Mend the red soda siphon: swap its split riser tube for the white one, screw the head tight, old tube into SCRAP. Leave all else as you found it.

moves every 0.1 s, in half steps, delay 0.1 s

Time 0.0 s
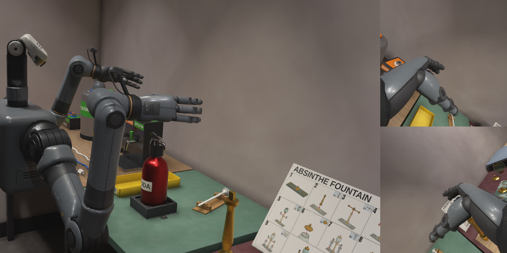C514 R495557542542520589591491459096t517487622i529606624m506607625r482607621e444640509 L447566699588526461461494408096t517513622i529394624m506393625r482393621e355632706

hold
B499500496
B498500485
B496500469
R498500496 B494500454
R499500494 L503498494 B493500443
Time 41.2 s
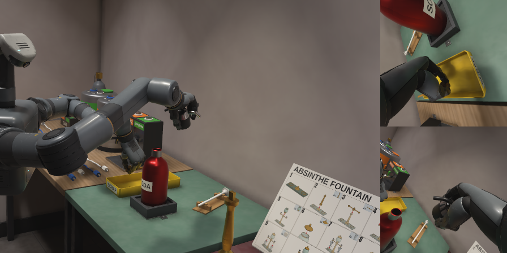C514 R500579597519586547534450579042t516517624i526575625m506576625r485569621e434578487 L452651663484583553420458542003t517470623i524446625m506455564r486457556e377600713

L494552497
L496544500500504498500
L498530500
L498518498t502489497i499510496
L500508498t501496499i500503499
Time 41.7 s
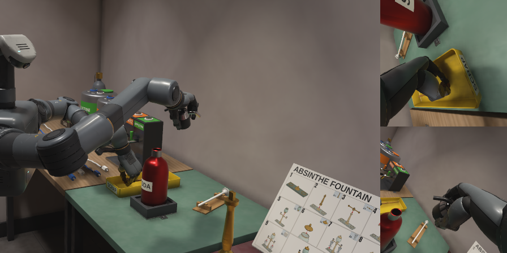C514 R500579597519586547534450579042t516517624i526575625m506576625r485569621e434578487 L451663663488584554421459546003t517470623i524446625m506455564r486457556e374604713

Lt500501500i500499500
Lt500502500i500499500
Lt500502500i500499500
Lt500502500i500498500
Lt501505500i501493500m500500502r500501502
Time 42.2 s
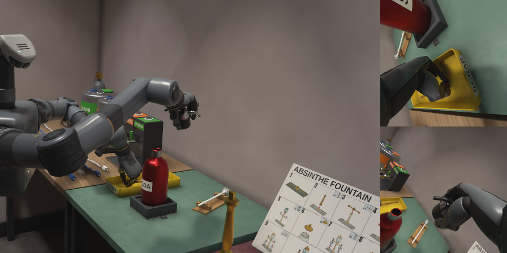C514 R500579597519586547534450579042t516517624i526575625m506576625r485569621e434578487 L451664663488584553421459546006t517472623i524444625m506455564r486457556e374605713

Lt500507500i501489499m500501505r500501505
Lt500504500m500500506r500501505
Lt499500500m500500506r500501505
Lt500497500i500498500m500500506r500501505
Lr500501505
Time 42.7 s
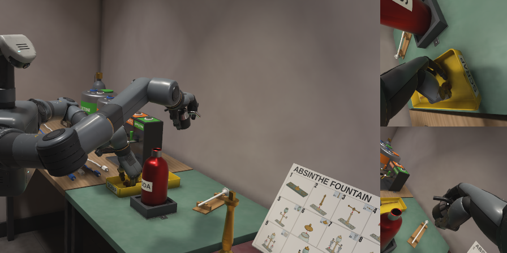C514 R500579597519586547534450579042t516517624i526575625m506576625r485569621e434578487 L451664663488584553421459546016t517477624i525433624m506455571r487459562e374605713

Lm500501503
Rt503520496
Lm500500501
L500498500t500503500i500496500
L500486500t500505500i500495500
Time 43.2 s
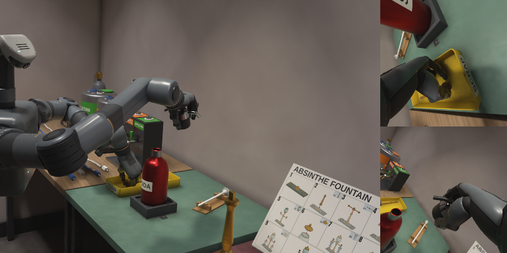C514 R500579597519586547534450579042t517517624i526575625m506576625r485569621e434578487 L451664663488584553421459546014t517475624i525433625m506456575r487459566e374605713

L500470500
L502450500498500500500
L508434501496500498500
L528438505492496495500
L554452507487494493500
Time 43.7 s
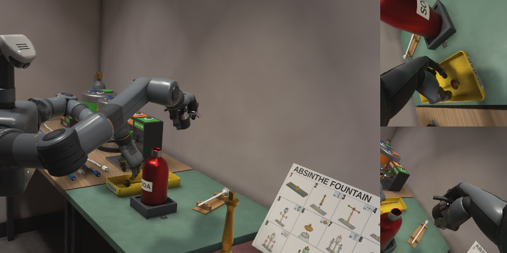C514 R500579597519586547534450579042t517517624i526575625m506576625r485569621e434578487 L452651663489585552420461547021t517480624i526428625m506456575r487459566e374600713

L583474510479492486500
L607492514474490481500
L617500517472490479500
L621502515470488477500
L621502513468488473500e540536482
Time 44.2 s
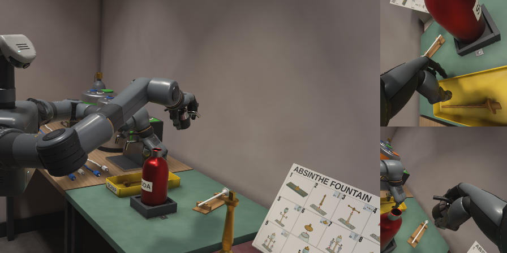C514 R500579597519586547534450579042t517517624i526575625m506576625r485569621e434578487 L479647665498595531413483546021t517480624i526428625m506456575r487459566e382605711

L621500513467488471500
L621500513467486471500
L621502513467484469500
L621500513467484467500
L619498511467486465500
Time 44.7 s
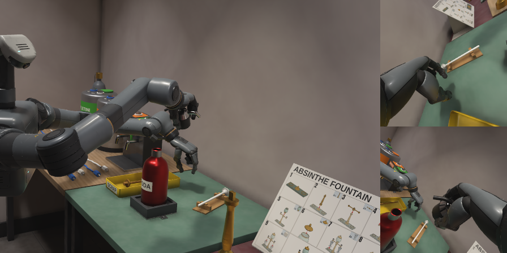C514 R500579597519586547534450579042t517517624i526575625m506576625r485569621e434578487 L513648667520598500407518533021t517480624i526428625m506456575r487459566e394615704

L616498509465486465500
L608498508467486465500
L582498506477488472500
L552498503486492481500
L524498500493496487500
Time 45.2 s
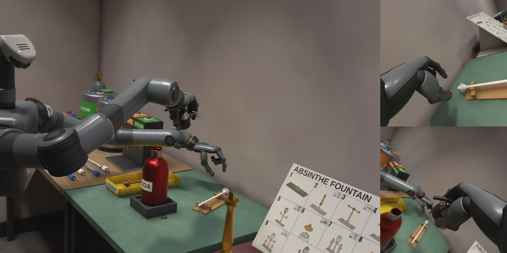C514 R500579597519586547534450579042t517517624i526575625m506576625r485569621e434578487 L541647667545586478414549513021t517480624i526428625m506456575r487459566e408624690

L506500501
hold
hold
hold
hold
L505510494t500498500
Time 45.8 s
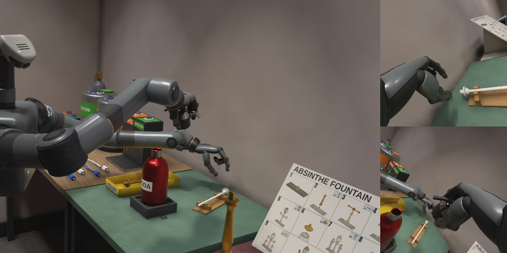C514 R500579597519586547534450579042t517517624i526575625m506576625r485569621e434578487 L543647667549584477415552511021t517480624i526428625m506456575r487459566e409625688

L509522491t501494499i500504499m500500499r500500499
L513536485t500498500i500501500m500501500r500500501
L516546481t500497500i500502500m500501500r500501500
L518546482t500494499i500505499m500500498r500500499
L517538486t500499500i500501500m500499500r500501500
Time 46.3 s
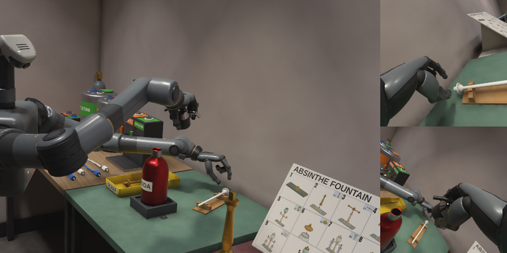C514 R500579597519586547534450579042t517517624i526575625m506576625r485569621e434578487 L546656663549584476415552511016t517476623i526430624m506457575r487460567e412627684

L515532489t500502501i500499501r500500501
L511528491r500500501
L509518493t500503500m500500501
L506510497
L502506498
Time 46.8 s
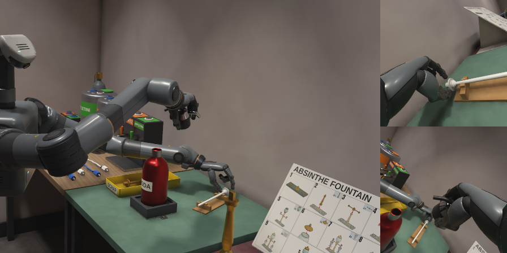C514 R500579597519586547534450579042t517517624i526575625m506576625r485569621e434578487 L549663660549584477415552511017t517477624i526430625m506456575r487460567e416627678

hold
hold
L500498500t500498501i500504500
Lt500495501i500506500
L500498500500502500500t500495500i500506499
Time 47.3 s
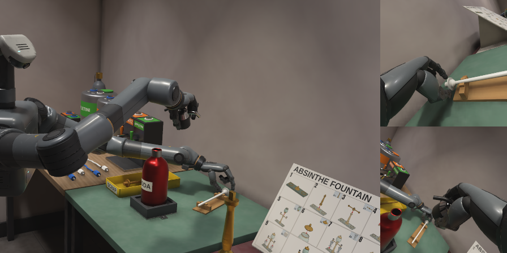C514 R500579597519586547534450579042t517517624i526575625m506576625r485569621e434578487 L549664660549584477415552511016t517477624i525431625m506456575r487460567e416627678

Lt500494500i500507500
Lt500494500i500506500
hold
Lt500495500i500506500
Rt501520496i500488498 Lt500494500i500506500
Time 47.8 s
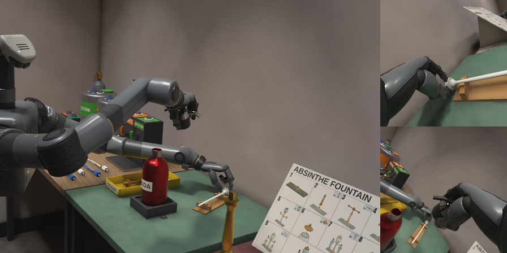C514 R500579597519586547534450579042t517517624i526575625m506576625r485569621e434578487 L549663660549584476416552512004t517469624i525440625m506456575r487460567e417627678

Lt500498499i500502499
Lt501494498i500506497m500500499r500500499
Lt501489496i499510495m500500497r500500497
Lt502486496i499514495
Lm500500497r500500497
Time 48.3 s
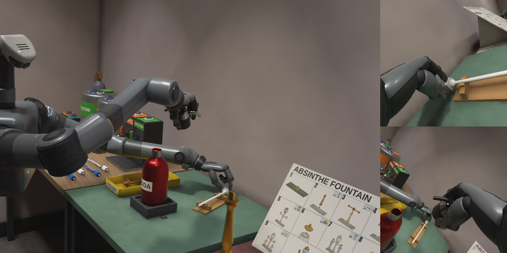C514 R500579597519586547534450579042t516517624i526575625m506576625r485569621e434578487 L549663660549584476416552512001t516467624i524442625m506456573r487460565e417627678

L500494500t502487496m500500497r500500497
L500484500i499512495m500500497r500500497
L498466500m500500497r500500497
L498452498
L498454500t503487496m500500497r500500497
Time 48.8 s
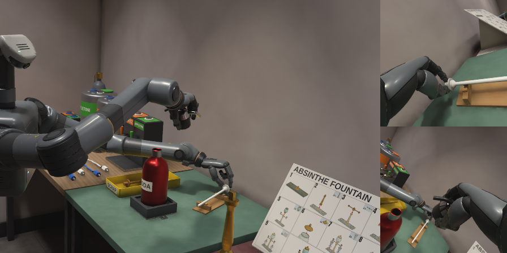C514 R500579597519586547534450579042t516517624i526575625m506576625r485569621e434578487 L549658660549584476416552512000t516466623i524443625m506456569r487460561e416626679

L500464500
L500482500
Lt504487496m500500497r500499499
hold
hold
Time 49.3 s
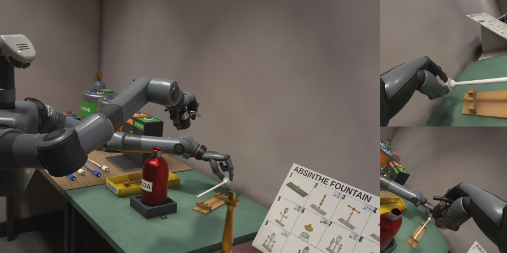C514 R500579597519586547534450579042t516517624i526575625m506576625r485569621e434578487 L549652660549584476416552512000t516466623i524443625m506456565r487459558e416625680

Lm500499499r500499499
hold
L498492496500500498500
L495480491503502492500e491500513
L489460485506506482500
L484436478507510472500
